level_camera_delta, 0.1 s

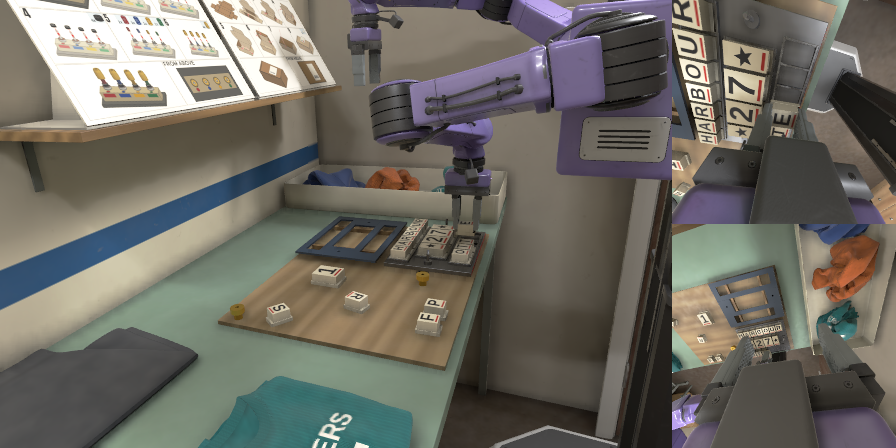R 79 52 1259, 0 100 0, 44 0 90, 94. L 280 369 1011, 0 100 0, 93 0 -37, 33. Base. Camera 452, -2 33 94, 100 5 0

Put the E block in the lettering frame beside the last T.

R499500499 L507503506501504500491 B500500500
